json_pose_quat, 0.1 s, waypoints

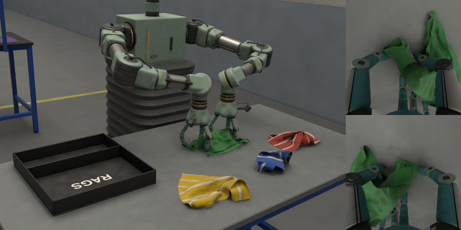R 477 -80 14, 0 0 -100, -100 -4 0, 82, tips 0 -56 147, 37 22 146, -40 25 146. L 467 74 15, 0 0 -100, 100 4 0, 63, tips 0 34 147, 36 -21 146, -36 -23 146. Base. Camera 1580 -1029 655, -75 56 -34, 59 81 4
{"right": {"position": [0.477, -0.080, 0.014], "rotation": [0.002, 0.722, -0.692, -0.002], "gripper": 0.082, "thumb": [0.000, -0.056, 0.147], "index": [0.037, 0.022, 0.146], "middle": [-0.040, 0.025, 0.146]}, "left": {"position": [0.467, 0.074, 0.015], "rotation": [0.001, 0.693, 0.721, -0.001], "gripper": 0.063, "thumb": [0.000, 0.034, 0.147], "index": [0.036, -0.021, 0.146], "middle": [-0.036, -0.023, 0.146]}, "base": [0.000, 0.000, 0.000]}

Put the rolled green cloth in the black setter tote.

{"right": {"position": [0.480, -0.081, 0.011], "rotation": [0.000, 0.725, -0.689, 0.000], "gripper": 0.080, "index": [0.033, 0.019, 0.146], "middle": [-0.042, 0.024, 0.146]}, "left": {"position": [0.469, 0.075, 0.011], "gripper": 0.044, "thumb": [0.000, 0.027, 0.147], "index": [0.031, -0.018, 0.146], "middle": [-0.035, -0.020, 0.147]}, "base": [0.000, -0.001, 0.000]}
